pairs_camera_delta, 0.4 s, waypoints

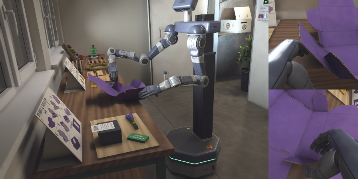R -155 -88 1919, 7 91 41, 12 40 -91, 44, tips 15 18 125, 21 76 125, 4 77 126, -12 77 122, -27 79 109. L 94 38 1649, -35 54 77, 93 7 37, 96, tips 8 28 115, 22 -108 123, 4 -106 125, -12 -107 121, -28 -104 102. Base. Camera 1346, -7 -95 -30

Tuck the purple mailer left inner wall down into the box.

R: position x=+0 y=+8 z=+5 grip=-7 thumb thumb_x=+0 thumb_y=+6 thumb_z=+0 index index_x=+0 index_y=-5 index_z=+0 middle middle_x=+0 middle_y=-6 middle_z=+0 ring ring_x=+0 ring_y=-5 ring_z=+0 little little_x=+0 little_y=-5 little_z=+0 | L: position x=+0 y=+0 z=+0 thumb thumb_x=-1 thumb_y=+1 thumb_z=-1 index index_x=+0 index_y=+0 index_z=+0 middle middle_x=+0 middle_y=+0 middle_z=+0 ring ring_x=+0 ring_y=+0 ring_z=+0 little little_x=+0 little_y=+1 little_z=+0 | base forward=+0 left=+0 turn_left=+0.0
